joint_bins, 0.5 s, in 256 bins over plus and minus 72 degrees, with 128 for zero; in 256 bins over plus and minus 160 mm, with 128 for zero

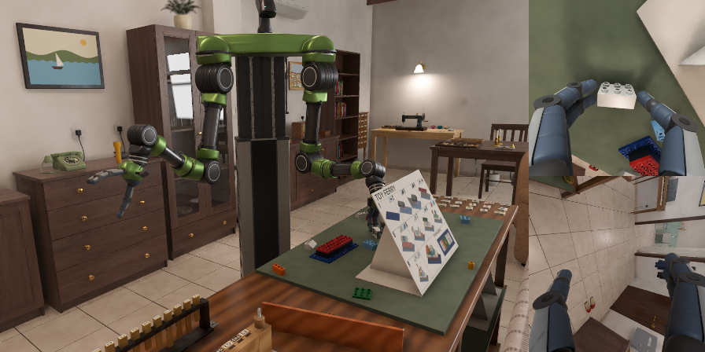R joints 44 7 120 0 -109 1, 467 -593 1056, 61 -60 -52, 36 -38 85, 126, tips 0 -75 146, 12 74 147, -12 74 147. L joints 29 -15 113 23 -64 143, 399 349 836, 0 0 -100, 100 -8 0, 56, tips 0 37 145, 12 -36 147, -12 -36 147. Torso joints 682. Base. Camera 1687 -310 1350, -96 17 -20, 18 98 -3

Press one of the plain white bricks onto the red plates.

128 128 128 128 128 128 255 128 128 128 128 128 128 128 128 128 128 128 128 128 128 128 60 128 122 128 128 133 128 128 133 128 128 128 128 128
